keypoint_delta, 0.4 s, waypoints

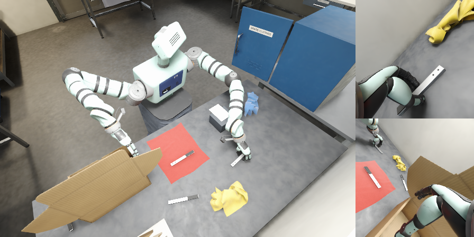R -267 699 382, 0 100 0, 66 0 -75, 81, tips 13 -10 103, 18 89 104, 3 90 105. L 278 911 419, 0 100 0, -64 0 77, 20, tips 13 -23 104, 17 -56 105, 3 -56 105. Base. Camera 925, -6 79 61, 100 7 0

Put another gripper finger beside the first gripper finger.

R500500500500500500500500500t500500500i500500500 L500500500507500492493500508t500497500i500506500m500506500
